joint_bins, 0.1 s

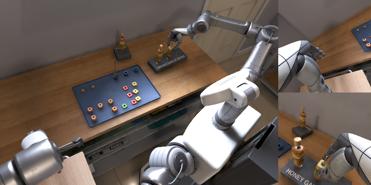R joints 52 100 -50 106 -78 46 -148, 565 -371 139, 2 34 -94, 100 -5 0, 12, tips 15 30 134, 17 69 135, 7 48 71, -11 45 64. L joints 124 128 -86 108 -75 90 -172, 360 504 324, 0 0 -100, -100 0 0, 104, tips 9 10 133, 25 -112 135, 6 -113 135, -11 -113 131. Torso joints 554. Camera 33 485 967, 39 -45 -80, -69 -72 6

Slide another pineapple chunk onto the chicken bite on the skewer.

127 128 128 128 128 127 128 0 128 128 128 128 128 128 128 128 128 128 128 128 128 128 128 128 128 128 128 255 128 128 128 128 128 128 128 128 128 128 128 128 128
